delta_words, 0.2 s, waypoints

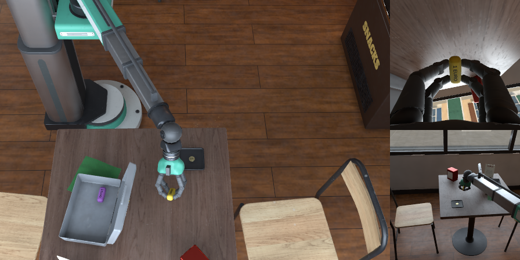R -26 1552 674, 1 83 -56, 98 -13 -17, 17, tips 19 -16 145, 18 17 146, -18 18 146, -18 -16 146. Camera 1612, 3 85 52, 100 -4 0

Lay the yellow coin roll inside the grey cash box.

R left 15 up 31 away 16 tipnear 11 cw 3 tipright 2 close 15t500522489i500467483m500467483r500533483
